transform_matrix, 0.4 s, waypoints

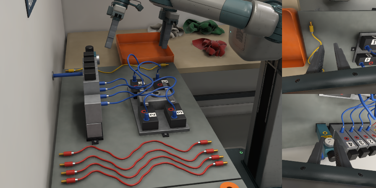R 686 -14 1053, 34 35 -88, -5 93 35, 29. L 422 -173 983, 19 9 -98, -19 98 5, 29. Base. Camera 702 1388 1583, -10 -87 -48, -99 11 0
right matrix: -0.940 -0.046 0.339 0.686 0.079 0.935 0.346 -0.014 -0.333 0.352 -0.875 1.053; gripper: 0.029
left matrix: -0.965 -0.186 0.186 0.422 -0.172 0.981 0.088 -0.173 -0.199 0.053 -0.979 0.983; gripper: 0.029
base: 0.000 0.000 0.000

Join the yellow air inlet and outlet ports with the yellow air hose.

right matrix: -0.921 -0.043 0.388 0.780 0.025 0.985 0.168 -0.137 -0.389 0.165 -0.906 0.992
left matrix: -0.996 -0.041 -0.085 0.410 -0.041 0.999 0.000 -0.237 0.085 0.004 -0.996 0.902
